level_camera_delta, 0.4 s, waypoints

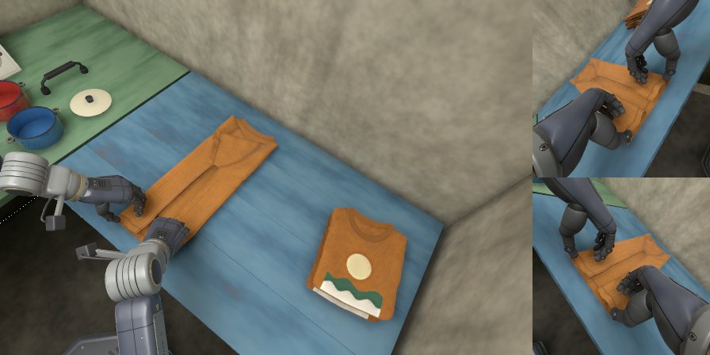R -172 712 245, -10 99 4, 17 -2 98, 34, tips 15 23 124, 21 72 126, 4 71 126, -13 72 122, -28 74 109. L -270 711 317, 6 99 -8, -90 2 -44, 34, tips 15 -23 124, 21 -72 125, 4 -72 125, -12 -72 121, -28 -74 109. Base. Camera 1531, 9 84 53, 99 -11 0

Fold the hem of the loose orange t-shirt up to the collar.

R500519504500500500501t500500500i500500499m500500500r500500500l500500500 L501519503500500500499t500500500i500500500m500500500r500500500l500500500 B500500500
